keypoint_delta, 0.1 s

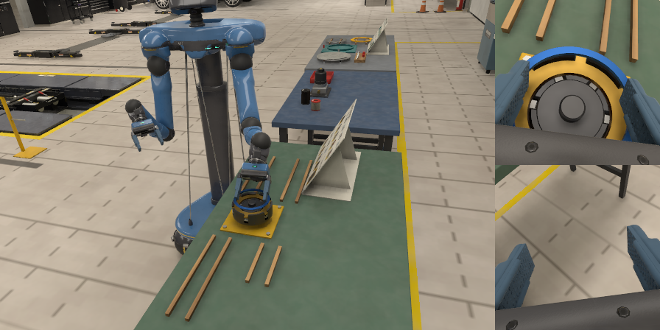R -484 717 1516, 42 57 -71, -86 -1 -51, 94. L -34 743 1096, -21 57 -79, -97 0 25, 91. Base. Camera 848, -3 49 87, 100 6 0

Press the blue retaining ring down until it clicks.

R500500500 L500507501495500501504500499 B500500500
